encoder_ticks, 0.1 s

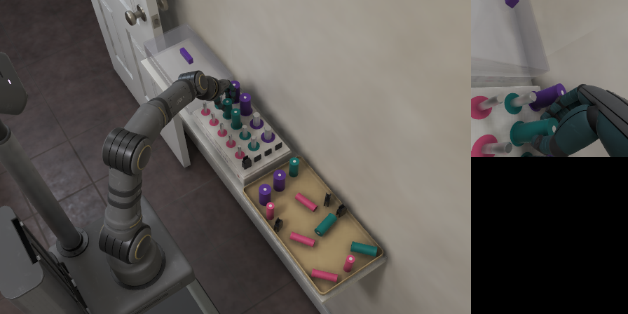R joints -29 16 4 99 -28 30 18, 508 236 97, 12 -20 -97, 88 48 1, 20, tips 13 22 104, 17 54 105, 3 54 105. Torso joints 478. Base. Camera 12 -651 1347, 28 48 -83, 83 -56 -4
1724,2225,2091,3179,1735,2389,2254,20,13,22,104,17,54,105,3,54,105,478,0,0,2048

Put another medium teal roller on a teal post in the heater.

1726,2224,2091,3179,1737,2389,2250,5,13,26,104,17,51,105,3,52,105,478,0,0,2048
